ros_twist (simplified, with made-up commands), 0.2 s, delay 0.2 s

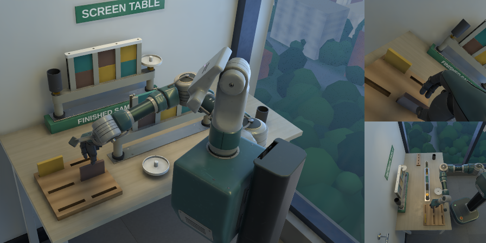R 570 -13 115, 2 1 -100, 96 -30 2, 25, tips 15 27 125, 24 66 125, 6 67 125, -10 40 66, -22 39 59. Base. Camera -298 678 1073, 47 -67 -58, -78 -62 7

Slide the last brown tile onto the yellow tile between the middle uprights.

twist: {linear: {x: 0.021, y: -0.008, z: -0.090}, angular: {x: 0.00, y: -0.04, z: 0.04}}
gripper: {position: 0.025}
thumb: {thumb_x: 0.000, thumb_y: 0.000, thumb_z: 0.000}
index: {index_x: 0.000, index_y: 0.000, index_z: 0.000}
middle: {middle_x: 0.000, middle_y: 0.000, middle_z: 0.000}
ring: {ring_x: 0.000, ring_y: 0.000, ring_z: 0.000}
little: {little_x: 0.000, little_y: 0.000, little_z: 0.000}
cmd_vel: {linear: {x: 0.000, y: 0.000}, angular: {z: 0.00}}
